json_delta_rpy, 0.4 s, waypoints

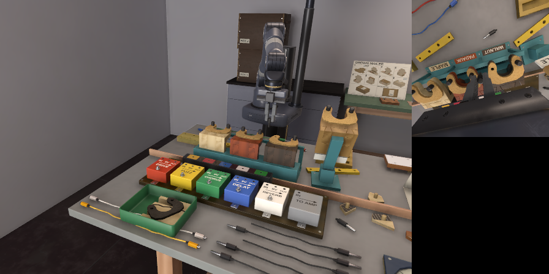R 591 255 212, 0 0 -100, -16 99 0, 14. Base. Camera 1635 668 578, -76 -53 -38, -58 82 1

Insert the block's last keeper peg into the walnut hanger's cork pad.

{"arm": {"position": {"x": 4.4, "y": 37.5, "z": -19.4}, "rotation": {"roll": -0.1, "pitch": 0.1, "yaw": 0.0}, "grip": 0.07}, "base": {"forward": -0.1, "left": 0.0, "turn_left": 0.0}}
